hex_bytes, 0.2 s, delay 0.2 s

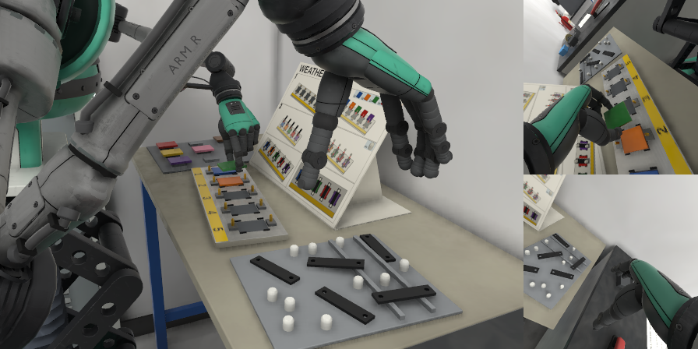R 96 148 410, 0 100 0, 91 0 41, 96, tips 15 -12 123, 21 106 124, 4 106 125, -13 107 122, -28 104 102. L -59 335 960, 4 100 2, -39 0 92, 25, tips 15 -19 124, 15 -72 125, 6 -45 63, -10 -42 56, -22 -42 51. Base. Camera 413, 0 35 94, 100 0 0

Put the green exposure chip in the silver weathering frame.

8008008008008008000008008008008008008008008008008008008008008008008007A78A48027FF831E66800800800800800800800800800800800800800800800800800800
